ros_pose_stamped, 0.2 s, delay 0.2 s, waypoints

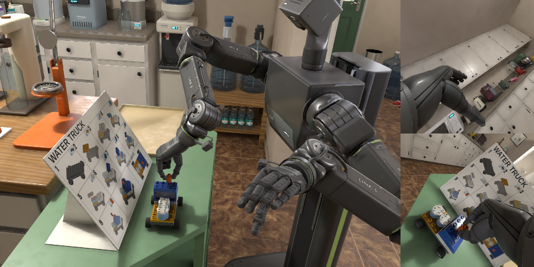R 486 94 124, 0 -3 -100, 100 0 0, 5, tips 13 26 104, 13 49 105, 6 37 56, -8 35 50, -18 34 45. L 420 519 337, 66 56 -50, -38 -32 -87, 81, tips 13 10 103, 18 -89 104, 3 -90 105, -11 -90 102, -24 -88 86. Base. Camera 596 888 690, -21 -86 -47, -98 22 4
right_pose: {position: {x: 0.4857, y: 0.0936, z: 0.1237}, orientation: {x: 0.706, y: 0.708, z: -0.009, w: 0.009}}
right_gripper: {position: 0.0051}
right_thumb: {thumb_x: 0.0132, thumb_y: 0.0258, thumb_z: 0.1040}
right_index: {index_x: 0.0133, index_y: 0.0495, index_z: 0.1052}
right_middle: {middle_x: 0.0057, middle_y: 0.0375, middle_z: 0.0559}
right_ring: {ring_x: -0.0081, ring_y: 0.0347, ring_z: 0.0501}
right_little: {little_x: -0.0179, little_y: 0.0336, little_z: 0.0453}
left_pose: {position: {x: 0.4199, y: 0.5187, z: 0.3373}, orientation: {x: -0.786, y: 0.364, z: -0.212, w: 0.453}}
left_gripper: {position: 0.0806}
left_thumb: {thumb_x: 0.0127, thumb_y: 0.0103, thumb_z: 0.1033}
left_index: {index_x: 0.0177, index_y: -0.0890, index_z: 0.1043}
left_middle: {middle_x: 0.0033, middle_y: -0.0895, middle_z: 0.1052}
left_ring: {ring_x: -0.0105, ring_y: -0.0901, ring_z: 0.1021}
left_little: {little_x: -0.0237, little_y: -0.0879, little_z: 0.0857}
base: {forward: 0.0000, left: 0.0000, turn_left: 0.000}

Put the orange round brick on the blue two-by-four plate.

right_pose: {position: {x: 0.4850, y: 0.0945, z: 0.1196}, orientation: {x: 0.706, y: 0.708, z: -0.008, w: 0.009}}
right_gripper: {position: 0.0000}
right_thumb: {thumb_x: 0.0138, thumb_y: 0.0311, thumb_z: 0.1029}
right_index: {index_x: 0.0142, index_y: 0.0442, index_z: 0.1038}
right_middle: {middle_x: 0.0056, middle_y: 0.0375, middle_z: 0.0559}
right_ring: {ring_x: -0.0081, ring_y: 0.0338, ring_z: 0.0507}
right_little: {little_x: -0.0176, little_y: 0.0336, little_z: 0.0452}
left_pose: {position: {x: 0.4200, y: 0.5187, z: 0.3373}, orientation: {x: -0.786, y: 0.364, z: -0.211, w: 0.453}}
left_thumb: {thumb_x: 0.0126, thumb_y: 0.0103, thumb_z: 0.1033}
left_index: {index_x: 0.0178, index_y: -0.0890, index_z: 0.1043}
left_middle: {middle_x: 0.0033, middle_y: -0.0895, middle_z: 0.1053}
left_ring: {ring_x: -0.0106, ring_y: -0.0901, ring_z: 0.1021}
base: {forward: 0.0002, left: -0.0001, turn_left: -0.001}
